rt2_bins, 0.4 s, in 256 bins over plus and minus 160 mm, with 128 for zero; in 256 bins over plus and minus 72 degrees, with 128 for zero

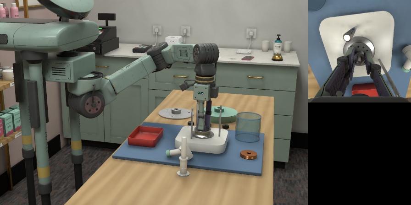R 681 -43 90, -1 0 -100, -12 -99 0, 21. Base. Camera 879 -1408 564, -25 93 -28, 96 26 0

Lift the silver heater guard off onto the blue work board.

0 128 128 146 128 128 128 229 128 128 128
